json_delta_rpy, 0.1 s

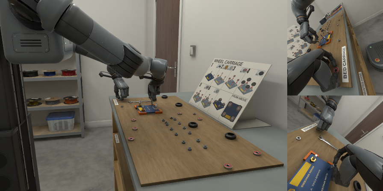R 504 245 951, 3 3 -100, 8 100 4, 2, tips 17 32 107, 25 56 109, 6 45 64, -14 43 56. L 349 437 911, 0 0 -100, -47 88 0, 7, tips 17 -29 107, 25 -61 108, 6 -44 72, -13 -41 64. Base. Camera 243 -835 1243, 19 95 -23, 98 -19 0

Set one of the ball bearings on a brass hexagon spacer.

{"right": {"position": {"x": 0.2, "y": 0.0, "z": -7.6}, "grip": 0.00}, "left": {"position": {"x": 0.0, "y": 0.4, "z": 0.8}, "grip": 0.00, "middle": {"middle_x": 0.0, "middle_y": -0.1, "middle_z": -2.2}, "ring": {"ring_x": 0.0, "ring_y": -0.1, "ring_z": -2.1}}}
